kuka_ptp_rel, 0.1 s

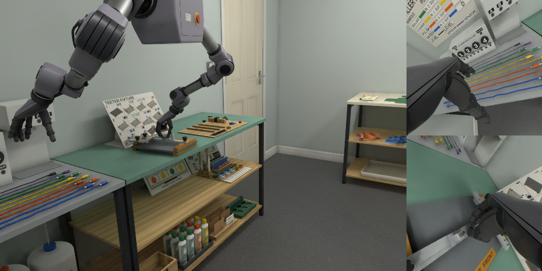R joints -33 35 98 58 -31 -39, 259 -410 74, 0 0 -100, 89 45 0, 15, tips 14 32 124, 22 61 125, 5 63 126, -11 40 66, -27 38 59. L joints -47 61 130 7 -43 56, 320 390 278, 0 0 -100, -100 0 0, 96, tips 15 12 123, 26 -105 124, 5 -106 125, -16 -106 122, -40 -102 103. Torso joints 783. Base. Camera -539 1197 541, 33 -91 -26, -94 -33 -4

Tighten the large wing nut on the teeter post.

R: PTP_REL {A1 -0.46, A2 -1.49, A3 0.25, A4 -5.51, A5 1.25, A6 6.41}
R: GRIP(0.4)
L: PTP_REL {A1 -0.04, A2 0.03, A3 0.00, A4 -0.04, A5 0.02, A6 0.05}
